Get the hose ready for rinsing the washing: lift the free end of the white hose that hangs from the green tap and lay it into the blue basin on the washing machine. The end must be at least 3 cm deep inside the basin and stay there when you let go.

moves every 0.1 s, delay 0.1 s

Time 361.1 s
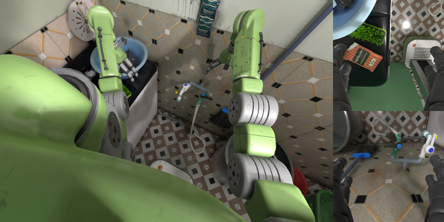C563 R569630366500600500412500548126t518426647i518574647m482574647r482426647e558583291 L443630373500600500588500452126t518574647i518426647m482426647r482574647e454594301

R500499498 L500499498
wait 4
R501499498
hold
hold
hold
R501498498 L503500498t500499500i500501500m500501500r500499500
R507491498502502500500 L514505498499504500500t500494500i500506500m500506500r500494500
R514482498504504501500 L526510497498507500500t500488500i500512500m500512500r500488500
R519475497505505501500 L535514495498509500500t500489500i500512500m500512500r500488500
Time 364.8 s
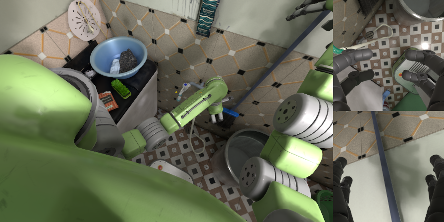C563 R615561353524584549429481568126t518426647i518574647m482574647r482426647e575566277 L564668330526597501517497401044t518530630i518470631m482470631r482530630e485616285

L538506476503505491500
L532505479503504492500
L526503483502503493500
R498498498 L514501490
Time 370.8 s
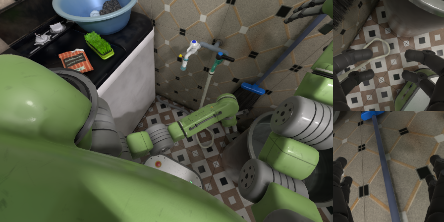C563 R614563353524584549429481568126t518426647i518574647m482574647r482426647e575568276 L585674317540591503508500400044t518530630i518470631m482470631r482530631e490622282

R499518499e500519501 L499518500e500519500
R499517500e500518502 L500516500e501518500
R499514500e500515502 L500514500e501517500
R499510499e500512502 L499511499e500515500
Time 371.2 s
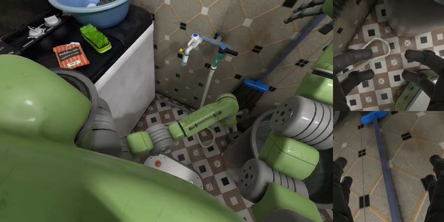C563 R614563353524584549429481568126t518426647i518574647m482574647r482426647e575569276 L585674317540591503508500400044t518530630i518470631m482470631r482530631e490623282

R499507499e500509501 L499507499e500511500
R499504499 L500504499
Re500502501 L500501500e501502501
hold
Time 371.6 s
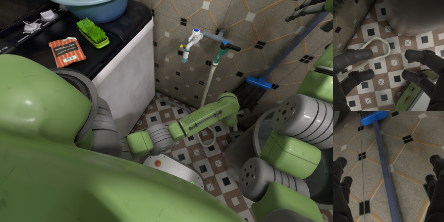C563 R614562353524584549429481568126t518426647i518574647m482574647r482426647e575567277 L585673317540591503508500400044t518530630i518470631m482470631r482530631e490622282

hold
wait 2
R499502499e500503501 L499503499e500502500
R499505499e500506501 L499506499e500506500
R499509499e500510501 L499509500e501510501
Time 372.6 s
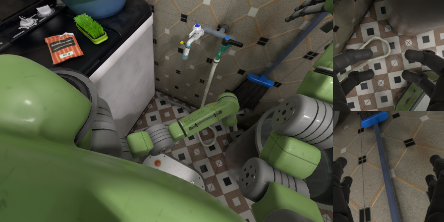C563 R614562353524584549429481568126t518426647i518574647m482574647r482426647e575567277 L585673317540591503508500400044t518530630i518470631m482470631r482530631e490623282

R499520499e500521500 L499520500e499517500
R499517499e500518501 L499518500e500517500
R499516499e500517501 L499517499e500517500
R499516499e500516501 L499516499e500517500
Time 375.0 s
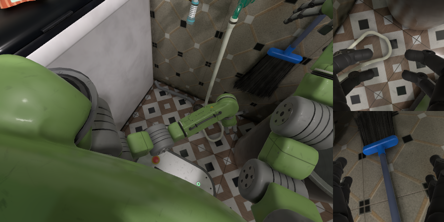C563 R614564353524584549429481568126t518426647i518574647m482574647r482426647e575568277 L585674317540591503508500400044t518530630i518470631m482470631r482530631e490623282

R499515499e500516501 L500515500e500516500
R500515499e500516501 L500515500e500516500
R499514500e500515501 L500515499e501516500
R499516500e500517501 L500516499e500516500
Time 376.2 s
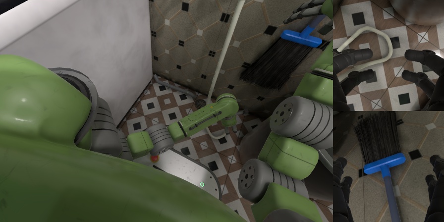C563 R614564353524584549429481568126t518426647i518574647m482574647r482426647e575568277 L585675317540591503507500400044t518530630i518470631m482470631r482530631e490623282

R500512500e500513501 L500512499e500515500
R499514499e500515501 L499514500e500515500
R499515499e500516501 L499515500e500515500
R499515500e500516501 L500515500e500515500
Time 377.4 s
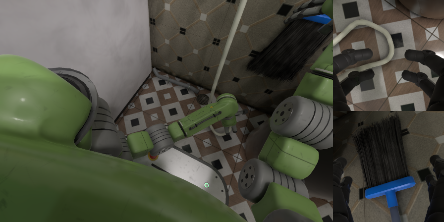C563 R615564353524584549429481568126t518426647i518574647m482574647r482426647e576569277 L585675317540591503508500400044t518530630i518470631m482470631r482530631e490624282

R499513499e500514501 L500513499e500515500
R499511500e501513502 L500511499e500514500
R500508500e501510502 L500508500e501512501
R500504499e501506501 L500505500e500508501
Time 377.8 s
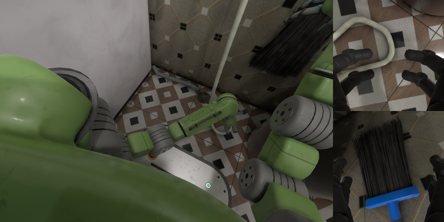C563 R614564353524584549429481568126t518426647i518574647m482574647r482426647e576569277 L585674317540591503508500400044t518530630i518470631m482470631r482530631e490624282

R499501499e500502500 L500501500e500502500
Re500500500 Le500500500
hold
hold
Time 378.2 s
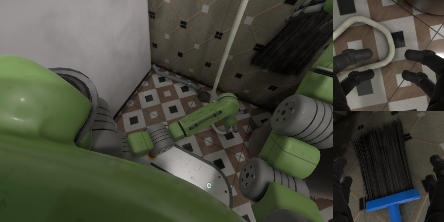C563 R614562353524584549429481568126t518426647i518574647m482574647r482426647e576567277 L585673317540591503508500400044t518530630i518470631m482470631r482530631e490623282

hold
L504511499500499504500
L509523497499497509500
L512530497499496512500
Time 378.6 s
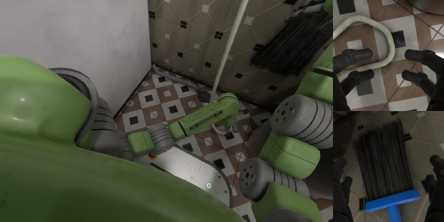C563 R614563353524584549429481568126t518426647i518574647m482574647r482426647e576567277 L585675317538592503508500400044t518530630i518470631m482470631r482530631e492623283

L513533496499496513500
L512532497498496514500
L509529497498496513500
L506527498500497507500
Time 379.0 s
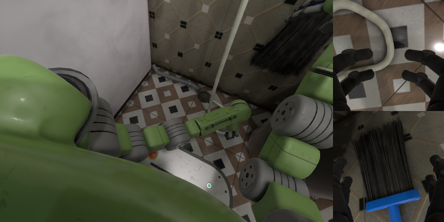C563 R614563353524584549429481568126t518426647i518574647m482574647r482426647e576567277 L590688315522598503513500401044t518530630i518470631m482470631r482530631e507617286

L504526498
L502523499
L502520500500500499500
L501517500
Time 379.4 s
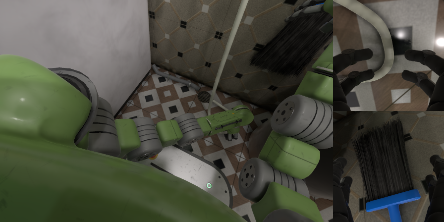C563 R614563353524584549429481568126t518426647i518574647m482574647r482426647e575567277 L592701315512599503517501401044t518530630i518470631m482470631r482530631e516613288

L501513500
L500507500
hold
hold
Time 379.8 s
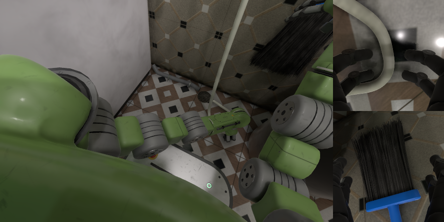C563 R614563353524584549429481568126t518426647i518574647m482574647r482426647e575567277 L592707315512599502517500401044t518530630i518470631m482470631r482530631e520611289

hold
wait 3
L501499500
hold
hold
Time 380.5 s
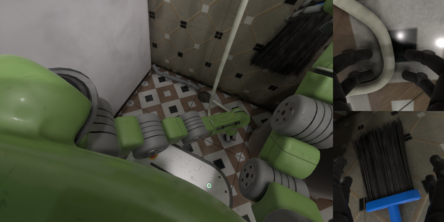C563 R614563353524584549429481568126t518426647i518574647m482574647r482426647e575567277 L593707315512599502517500401044t518530630i518470631m482470631r482530631e520611289

L499499500
hold
L499501500
L499504499
L499505499
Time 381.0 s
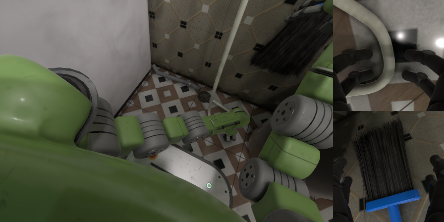C563 R614563353524584549429481568126t518426647i518574647m482574647r482426647e575567277 L593708315512599502517500401044t518530630i518470631m482470631r482530631e520611290

L500504500500500500500
L499504500
L499504500
L500499500
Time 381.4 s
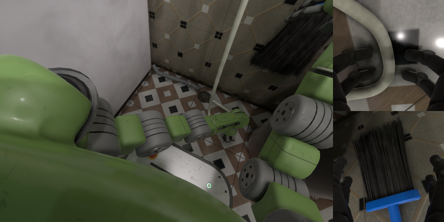C563 R614563353524584549429481568126t518426647i518574647m482574647r482426647e576567277 L593709315512599502517500401044t518530630i518470631m482470630r482530630e522610290

L499498500
hold
hold
hold
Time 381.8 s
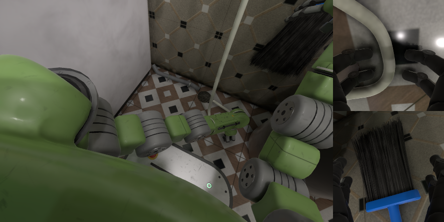C563 R614563353524584549429481568126t518426647i518574647m482574647r482426647e575567277 L593709315512599502517500401044t518530630i518470631m482470630r482530630e522610290

hold
Lt500498500i500502500m500502500r500499500
Lt500494500i500505500m500505500r500495500
L499499499
Li500505500m500505500r500495500
Lt500498500i500505500m500505500r500495500
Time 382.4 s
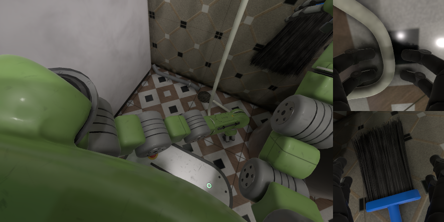C563 R614563353524584549429481568126t518426647i518574647m482574647r482426647e575567277 L592709315512599502517500401034t518525630i518474631m482474630r482526630e521610290

Li500505500m500505500r500495500
Lt500498500i500505500m500505500r500495500
Lt500497500i500505500m500505500r500495500
L500499500t500497500i500505500m500505500r500495500
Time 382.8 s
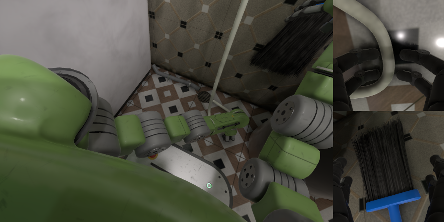C563 R614563353524584549429481568126t518426647i518574647m482574647r482426647e575567277 L592709315512599502517500401027t518523631i518480630m482480630r482520630e521610290

Lt500496500i500505500m500505500r500495500
Lt500496500i500505500m500505500r500495500
Lt500496500i500505500m500505500r500495500
Lt500496500i500506500m500506500r500499500
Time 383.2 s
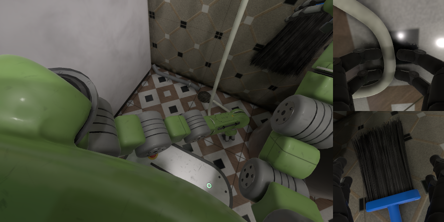C563 R614563353524584549429481568126t518426647i518574647m482574647r482426647e575567277 L593709315512599502517500401019t518518631i518483631m482483631r482517631e521610290

Lt500496500i500501499m500501499
Lt500496500r500499499
Lt500499499i500505497m500504498r500496498
Lt500492495i500517491m500517491r500485492
Lt500486490i500527482m500526483r500475484
Lt500482487i500531477m500530478r500471479
L499494500
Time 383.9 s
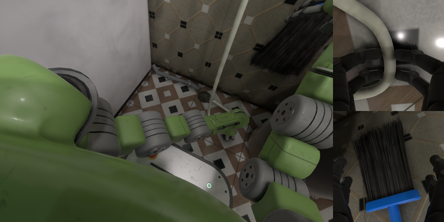C563 R614563353524584549429481568126t518426647i518574647m482574647r482426647e575567277 L593709315512599502517500401015t518515630i518484631m482485630r482517630e521610290

L499488500t500482488
L499483500m500528480r500471481
L498481500
L497477501
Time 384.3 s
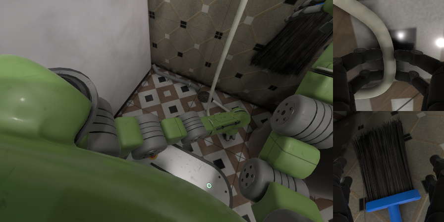C563 R614563353524584549429481568126t518426647i518574647m482574647r482426647e575567277 L592705315512599502517500401014t518514630i518484631m482486630r482517629e518612289

L494474501499500501500
L490470501499501501500
L485466502499502502500
L479464503499503503500
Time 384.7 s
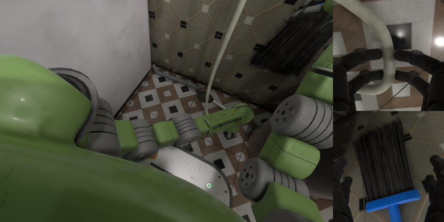C563 R614563353524584549429481568126t518426647i518574647m482574647r482426647e575567277 L590694315512599502516500401014t518514630i518484631m482486630r482517629e512613287

L475462504498504503500
L471462505498504504500
L470462505499504504500
L473466504499504504500
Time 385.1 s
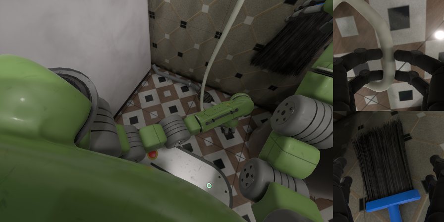C563 R614563353524584549429481568126t518426647i518574647m482574647r482426647e576567277 L579679317508600499511498401014t518514630i518484631m482486630r482516629e503612286

L478471503498503503500
L486482502
L494493501
hold
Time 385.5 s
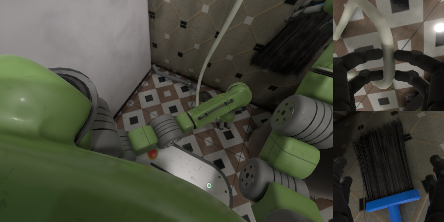C563 R614563353524584549429481568126t518426647i518574647m482574647r482426647e576567277 L570667318506600498507497400014t518514630i518484631m482486630r482516629e497610286

L500499500500500501500
L500499500
hold
hold
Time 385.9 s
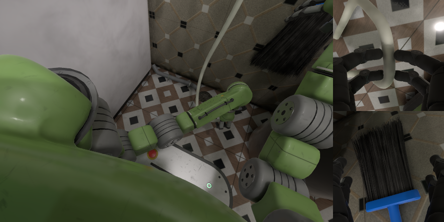C563 R614563353524584549429481568126t518426647i518574647m482574647r482426647e576567277 L569667318505600497507497400014t518514630i518484631m482486630r482516629e498609286

R499498499 L500498500
R499495499e500496500 L500495500e501498500
R499491500e500492500 L500492500e501495500
R499488500e500489501 L500488500e500490500
R500485500e501487501 L500485500e500486500
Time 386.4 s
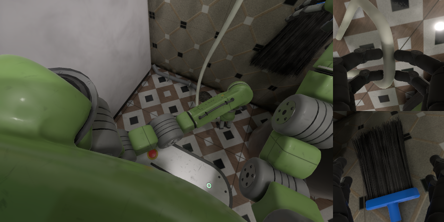C563 R614562353524584549429481568126t518426647i518574647m482574647r482426647e575566277 L569666318504600497507497400014t518514630i518484631m482486630r482516629e498609286

R500482499e501484501 L499482500e501485500
R499479499e501482501 L499480500e501484501
R499480499e500482501 L500480500e501483501
R499482500e500483501 L500481500i500530477e501482501
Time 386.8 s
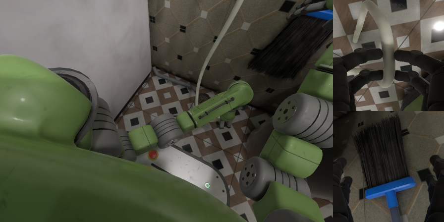C563 R614561353524584549429481568126t518426647i518574647m482574647r482426647e576566277 L569665318504600497507497400014t518514629i518484631m482486630r482516629e498609286

R499483500e500484501 L500482499e501482500
R499482500e500483501 L500482500e501482500
R499481499e500483500 L499482500e501482500
R499481499e500482500 L499481500e500482500
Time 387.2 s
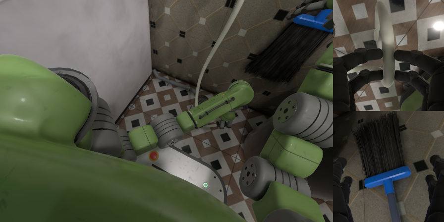C563 R614561353524584549429481568126t518426647i518574647m482574647r482426647e576565277 L570665318504600497507497400014t518514629i518485631m482486630r482516629e498609286

R499482499e500483500 L500481500e501482500
R499482500e500483501 L500482500e501482501
R499482500e501483501 L499482500e501483500
R499482500e501483501 L499481500e501483500
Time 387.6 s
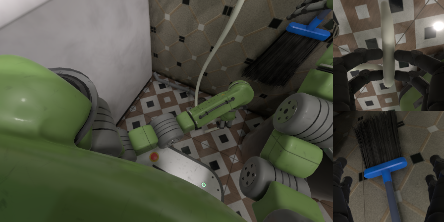C563 R614561353524584549429481568126t518426647i518574647m482574647r482426647e576565277 L570665318504600497507497400014t518514629i518485631m482486630r482516629e498609286

R499483499e500485500 L500483500e501483500
R500483499e500484500 L500483500e501483501
R500483499e501484501 L499483499e501483500
R499482500e500483501 L500481500e501483500
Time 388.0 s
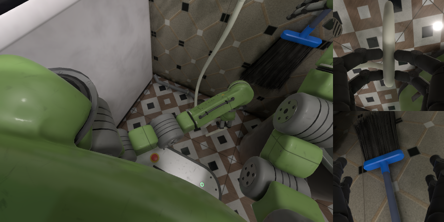C563 R614561353524584549429481568126t518426647i518574647m482574647r482426647e576565277 L569665318504600497507497400014t518514629i518485631m482486630r482516629e498609286

R499482500e500484501 L500482500e501483501
R499483499e500485501 L500483500e501483501
R499484499e500485500 L499484500e500484500
R499484499e500485500 L499483500e501484500
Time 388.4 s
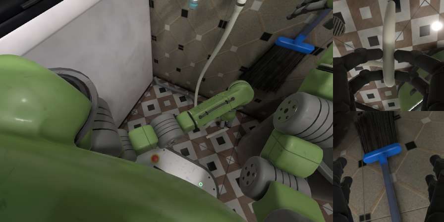C563 R614561353524584549429481568126t518426647i518574647m482574647r482426647e576565277 L570665318504600497507497400014t518514629i518485631m482486630r482516629e498609286

R499483500e500485501 L499483500e501484501
R499483500e500484501 L500483499e501484501
R499483499e500484501 L500483500e501484501
R499484499e500485501 L500483500e501484501
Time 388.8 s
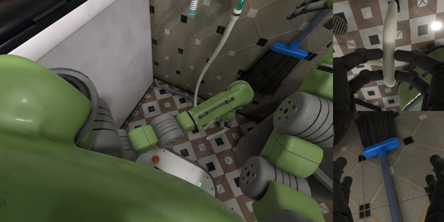C563 R614560353524584549429481568126t518426647i518574647m482574647r482426647e576565277 L569665318504600497507497400014t518514629i518485631m482486630r482516629e498609286

R499484499e500485501 L499483500e501484501
R499483500e500484501 L499483500e501484501
R499483500e500484501 L499483500e501484501
R499483499e500485501 L500483500e501484501
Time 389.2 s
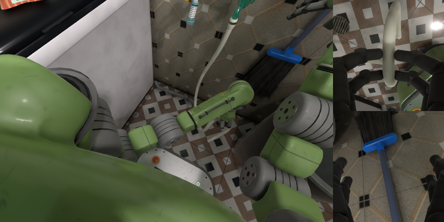C563 R614560353524584549429481568126t518426647i518574647m482574647r482426647e575565277 L569664318504600497507497400014t518514629i518485631m482486630r482516629e498609286

R499485499e500487501 L500485499e500484500
R499483499e500485501 L499483499e501484501
R499483500e500484501 L499482500e501484501
R499483500e500484501 L500482500e501484501
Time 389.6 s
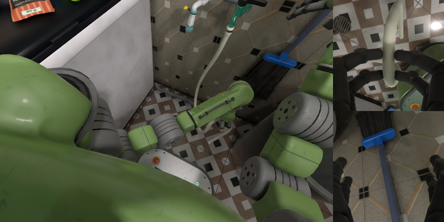C563 R614560353524584549429481568126t518426647i518574647m482574647r482426647e576565277 L569665318504600497507497400014t518514630i518485631m482486630r482516629e497609286

R499484499e500485501 L500484500e501484501
R499484499e500485500 L499484500e501484501
R499484499e500485500 L499484500e501484501
R499484499e500485501 L499484500e501484500
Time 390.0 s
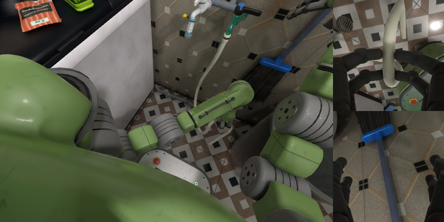C563 R614560353524584549429481568126t518426647i518574647m482574647r482426647e575565277 L569664318504600497507497400014t518514630i518485631m482486630r482516629e498609286

R499484499e501486501 L499484500e501484500
R499483500e501485501 L500483500e501484500
R499484500e500485501 L500483500e501484500
R499484499e500485501 L499483499e501484500
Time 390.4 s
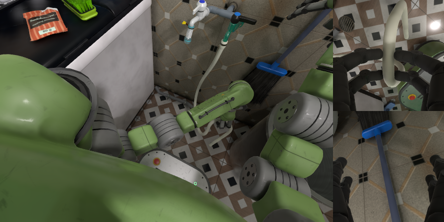C563 R614560353524584549429481568126t518426647i518574647m482574647r482426647e576565277 L569665318504600497507497400014t518514630i518485631m482486630r482516629e498609286

R499484499e500485500 L499484499e501485501
R499483499e500485501 L499483500e501485501
R499485499e500486501 L499484500i500530477e501485501
R499485500e500486501 L500485500e501485501
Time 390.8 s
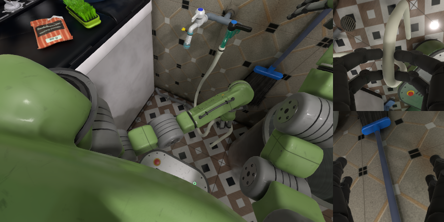C563 R614560353524584549429481568126t518426647i518574647m482574647r482426647e576565277 L569664318504600497507497400014t518514630i518485631m482486630r482516629e497609286

R499485500e500486501 L500485500e501485500
R498485499e500486501 L499484500e501485500
R498485499e500486500 L499485500e500486500
R499485499e500486500 L499485500e501486500
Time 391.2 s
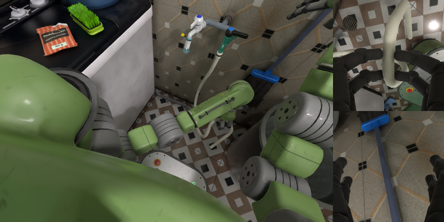C563 R614560353524584549429481568126t518426647i518574647m482574647r482426647e575565277 L569664318504600497507497400014t518514630i518485631m482486630r482516629e497609286

R499485499e500486501 L500485500e501485500
R499485499e500486501 L500484499e501485500
R499485500e500486501 L499484499e501486500
R499485499e500486501 L499485500e501486500
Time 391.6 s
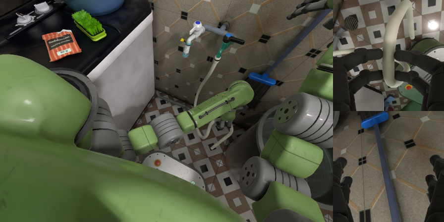C563 R614560353524584549429481568126t518426647i518574647m482574647r482426647e575565277 L569664318504600497507497400014t518514630i518485631m482486630r482516629e497609286

R499485499e500487501 L499486500e501486501
R499486499e500487501 L499486500e501486501
R499488499e500489501 L499487500e501487500
R499491499e500492501 L499491500e501489500
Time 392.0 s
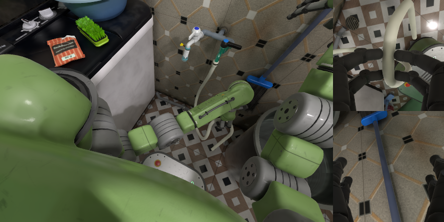C563 R614560353524584549429481568126t518426647i518574647m482574647r482426647e575564277 L569664318504600497507497400014t518514630i518485631m482486630r482516629e497608286

R499494500e500495501 L499494500e501492500
hold
hold
R499499499
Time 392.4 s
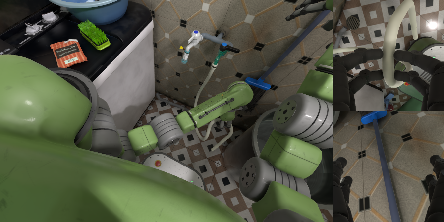C563 R614561353524584549429481568126t518426647i518574647m482574647r482426647e575566277 L569665318504600497507497400014t518514630i518485631m482486630r482516629e497609286

hold
hold
hold
hold
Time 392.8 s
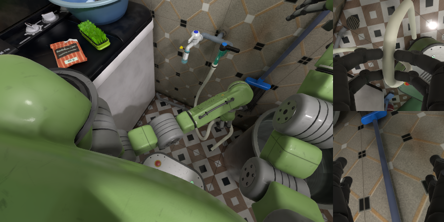C563 R614561353524584549429481568126t518426647i518574647m482574647r482426647e575566277 L569665318504600497507497400014t518514630i518485631m482486630r482516629e497609286

hold
R498497499 L500497499
R498494499e500495501 L500494499e501494501
R499490499e500491501 L499490500e501490501
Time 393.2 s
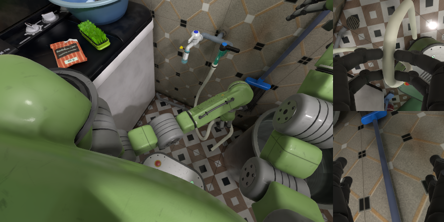C563 R614561353524584549429481568126t518426647i518574647m482574647r482426647e575566276 L569665318504600497507497400014t518514630i518485631m482486630r482516629e497609286

R499487499e501488501 L499487500e501487501
R499485499e501486501 L499485500e501485501
R499481500e500482501 L499481500e501482501
R499478500e500479501 L499478500e501480501
